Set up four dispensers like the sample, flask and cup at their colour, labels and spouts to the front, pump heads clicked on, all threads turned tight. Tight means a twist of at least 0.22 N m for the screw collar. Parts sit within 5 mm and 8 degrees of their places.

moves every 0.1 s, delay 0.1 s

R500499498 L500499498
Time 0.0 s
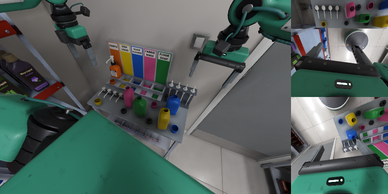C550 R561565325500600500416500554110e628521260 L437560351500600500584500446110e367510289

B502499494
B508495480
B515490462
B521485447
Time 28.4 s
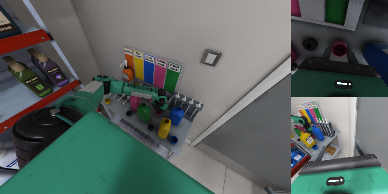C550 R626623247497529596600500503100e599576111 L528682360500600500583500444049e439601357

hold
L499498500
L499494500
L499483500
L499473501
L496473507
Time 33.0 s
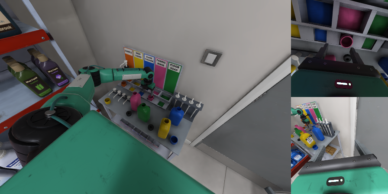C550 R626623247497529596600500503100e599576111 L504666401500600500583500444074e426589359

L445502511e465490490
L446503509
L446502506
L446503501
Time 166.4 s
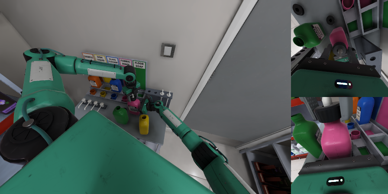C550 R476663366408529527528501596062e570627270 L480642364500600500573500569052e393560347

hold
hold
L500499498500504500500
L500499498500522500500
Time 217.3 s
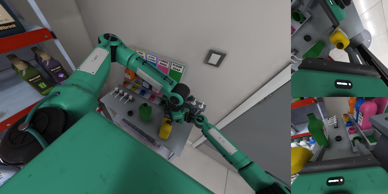C550 R543658352423529556559501581100e620627235 L537634320500600500518500402057e461553367

L497523497
L498524497
L499516498
L500507498
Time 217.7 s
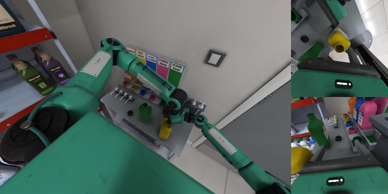C550 R543658352423530556559501581100e620627235 L536641319500600500518500402057e462558367

L499502498
L500499499
L500499500500500500468
L500499500
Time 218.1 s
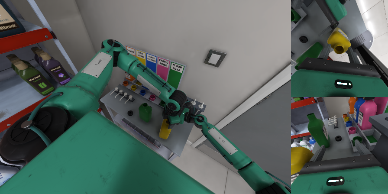C550 R543658352423529556559501581100e620627235 L536643319500600500518500402057e462559367

hold
hold
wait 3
L499498499
L500494499
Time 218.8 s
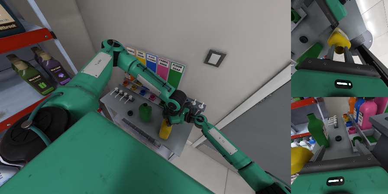C550 R543658352423529556559501581100e620627235 L536643319500600500518500402031e462559367

L500483499500502500500e499487500
L500471499500504500500
L499464499500509500500
L499462498500515500500
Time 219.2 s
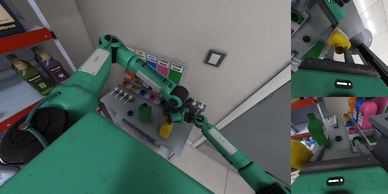C550 R543658352423529556559501581100e620627235 L536637319500600500515500401031e462555366

L500460499500519500500
L500459499500520500500
L500458499500519500500e495476497
L500458499500519500500e494475497
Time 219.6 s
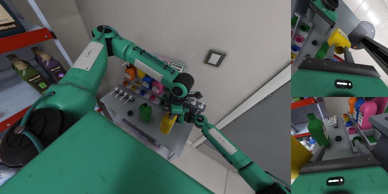C550 R543658352423529556559501581100e620627235 L536620319500600500490500400031e459546366

L500458499500520500500
L500459499500520500500
L499459499501519500500
L500459500501519500500
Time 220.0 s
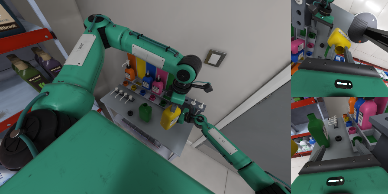C550 R543658352423529556559501581100e620627235 L536601319500600499459500409031e457537365

L500463501500520500500
L499467503500520501500
L498472508500519500500e493490497
L498476512500519500500
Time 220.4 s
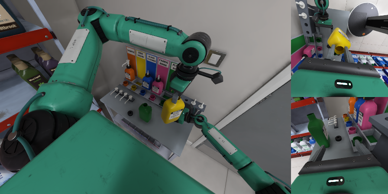C550 R543658352423529556559501581100e620627235 L536586320500600500435500424031e455531363

L498482516500519500500
L497487520500520500500
L497493524500520500500
L496498528501519500500
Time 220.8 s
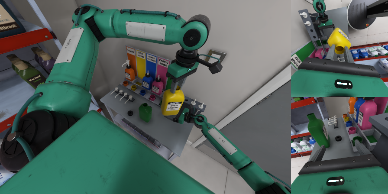C550 R543658352423529556559501581100e620627235 L535580327500600499418499442031e450530363

L496503532501519500500
L496506535500520500500
L495509537500520500500e487513502
L495511536501520500500e488513502
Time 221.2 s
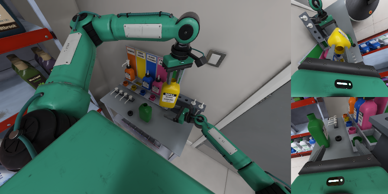C550 R543658352423530556559501581100e620627235 L533582342500600499404499471031e445535364

L496512532501520500500e490513502
L497514526500519500500e493513502
L498515519500517500500e497510501
L498517514501514500500
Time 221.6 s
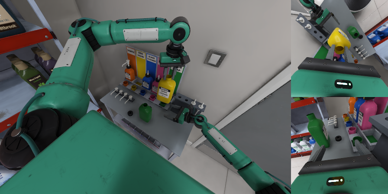C550 R543658352423530556559501581100e620627234 L532588355500600499400500498031e440540365

L498522511501509500500
L499529510
L499540508500501500500
L499549505
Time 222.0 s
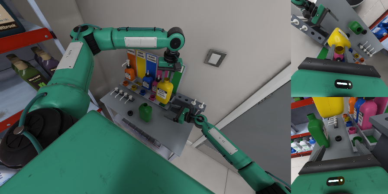C550 R543658352423530556559501581100e620627235 L531596360500600500400500509031e439545365

L499554502e501524502
L500555499e502524502
L500553498500500499500e504522501
L500551498
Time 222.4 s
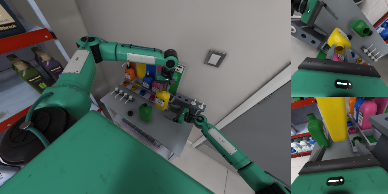C550 R543659352423530556559501581100e620628234 L531622361499600500400499509031e439556366

L500541498
L500529498
L500515498
hold
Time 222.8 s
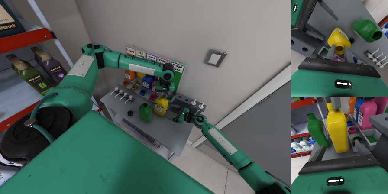C550 R543658352423530556559501581100e620627234 L531636361500600500400500509031e440563366

hold
hold
hold
L500505499
L500511499501500500500
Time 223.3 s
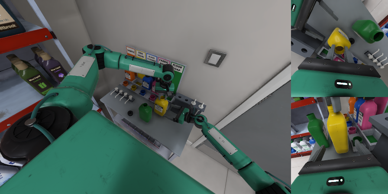C550 R543658352423530556559501581100e620627235 L531638361500600500400500509031e440564366

L500512499
L500508499
hold
L500500498
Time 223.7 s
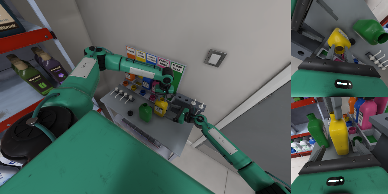C550 R543658352423530556559501581100e620627234 L531642361500600501400500509031e441566366

hold
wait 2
L500499499500500500521
hold
hold
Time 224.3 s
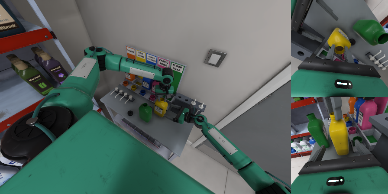C550 R543658352423530556559501581100e620627235 L531643361500600500400500509032e441567366

hold
R494500504 L500498499
R483502514 L500497499
R473505521501500499500 L500489499
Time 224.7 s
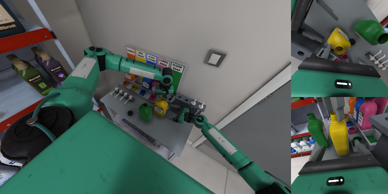C550 R543658353423530556559501581100e619627235 L531643361500600500400500509052e441567366

R470508523 L500476499500499500500
R473508519 L506471502500497500484
R479506514 L517476506500493500500e519489502
R488504508500500500460 L532484511500490500500
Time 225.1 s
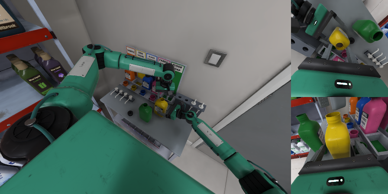C550 R531661361423530556559500581100e610629245 L532635361500600500400500507037e441563366

R496501503500500500460 L545489515500488500500
R500501499500500500467 L552493512500486501500
L556493505501484500500
L555493495501484500500e556499494
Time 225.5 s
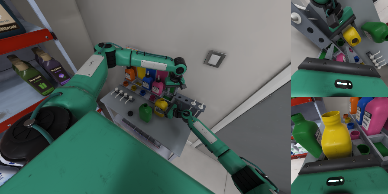C550 R528663364423530556559500581062e606630247 L548631367499600500400499491036e457563367

Re502501502 L554493486500484500500e555498490
L552492479500486500500e554499487
Re496498500 L548492474501488499500e549499486
L539496474501490499500e542502486
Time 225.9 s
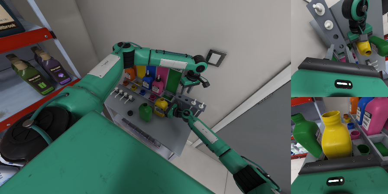C550 R528663364423530556559500581062e606630248 L571628363499600499405499469036e479562363

R500499499 L530496478500492499500e533501488
L519496486500495499500e520500492
Re499500501 L507499493
L501499498500500500500
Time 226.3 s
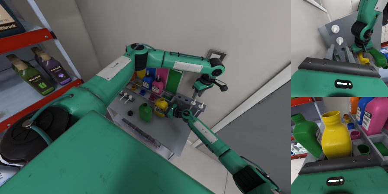C550 R528662364423529556559500581062e606629248 L584626355500600500409500458036e492560359

hold
hold
hold
L497510499
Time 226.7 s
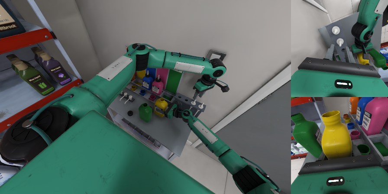C550 R528663364423530556559500581062e606630248 L585626354500600500409500458036e493560358

L496522499
L496527499
L498522500
L498517499
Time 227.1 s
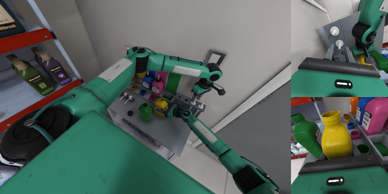C550 R528663364423530556559500581062e606630248 L584632354500600500409499458036e492564358

L499511499
L499506499
hold
hold
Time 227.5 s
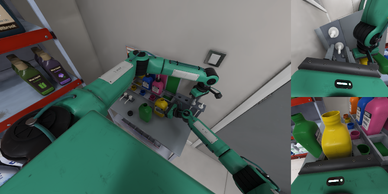C550 R528663364423530556559500581062e606630248 L584639355500600500409500458036e492568358

L500498499500500499473
hold
L499499499
hold
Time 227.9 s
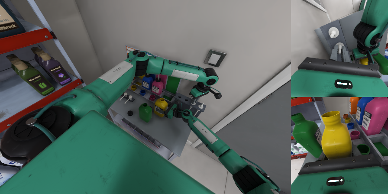C550 R528663364423530556559500581062e606630248 L584639355500600500409500458013e492568358

hold
L500498499
L500494499
L499481499
L499467499
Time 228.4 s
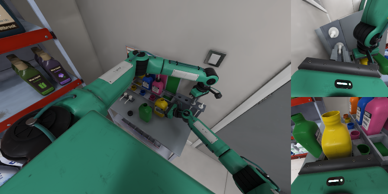C550 R528663364423530556559500581062e606630248 L584639355500600500409500458013e492567358

L499457499
L500453498
Re499500501 L500452499e502475500
L500451499e502474499
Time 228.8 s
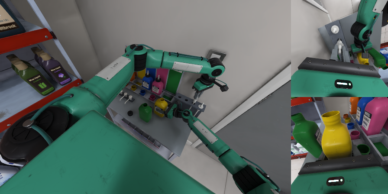C550 R528663364423530556559500581062e606630248 L583623354501600500409500458013e491560359

L499452499e503474498
L499453499e504477497
L499457499500499501500
L498463500500497500500
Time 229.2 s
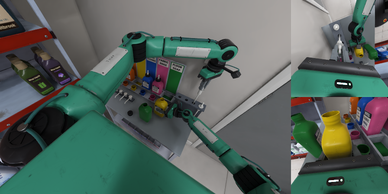C550 R528662364423530556559500581062e607629248 L584602354500600500409500458013e491548359

L491474505500493500500
L482483513500489500500
L472492520500487500500
L466496524500485500500e468499511
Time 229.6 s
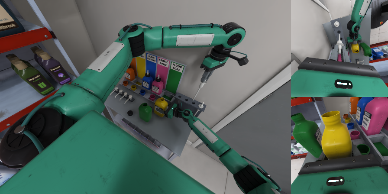C550 R528662364423530556559500581062e607629248 L580591357500600500414500450013e487543359

L465499522500484500500e469500510
L467500516500484500500e471500508
L465500510500483501500e468502507
L460499506500482501500e463499506
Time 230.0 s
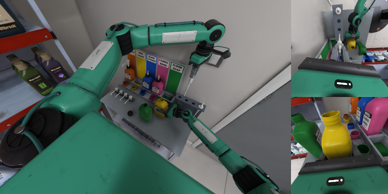C550 R528663364423530556559500581062e607630248 L567591366501600500427500432013e474544363

L454499500500481500500
L450499494500481500500
L450498489500483500500
L453499486500485501500
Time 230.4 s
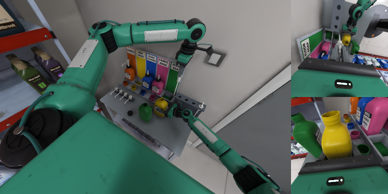C550 R528662364423530556559500581062e607629248 L551591367500600500445500416013e455543366

L462499486500488501500
L473499488500491500500
L486499493499495500500
L495499496
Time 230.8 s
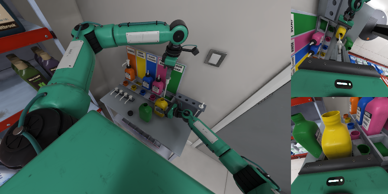C550 R528662364423530556559500581062e607629248 L532591362500600501464501407013e440544365

L500500498500500501500
hold
hold
hold
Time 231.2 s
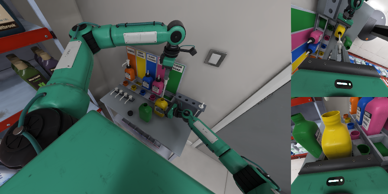C550 R528662364423530556559500581062e607629248 L531591361500600500466500406013e439544365

L501514498e501504501
L502531498e501512502
L501544498e501518502
L500547498
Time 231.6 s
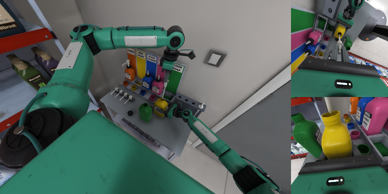C550 R528663364423530556559500581062e607629248 L531595361500600500466500406013e439546365

L500547498500500499500
L500546499
L500547499
L500545498e505520500
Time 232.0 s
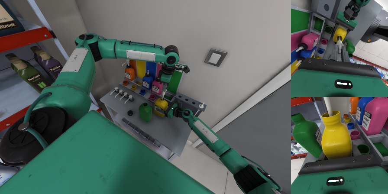C550 R528662364423530556559500581062e607629248 L531617361500600500466500406013e439555366

Re496499500 L501539498e506516500
L501531498
L500523498
L500512499
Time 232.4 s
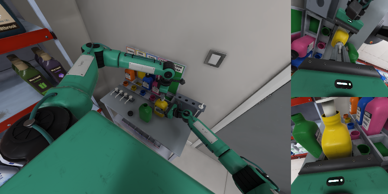C550 R528663364423530556559500581062e607630248 L531635361500600500466500406013e440563366

L500506499
hold
hold
hold
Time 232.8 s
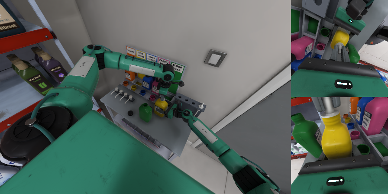C550 R528663364423530556559500581062e607630248 L531638361501600500466500406013e441564366

hold
L499502499
L498502499500500500523
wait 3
L500498499
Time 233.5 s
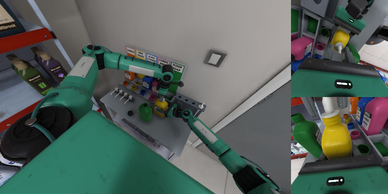C550 R528663364423530556559500581062e607629248 L531638361501600500466500406036e440565366

L500497499
L500494499
L500481499
L500468499500499500532
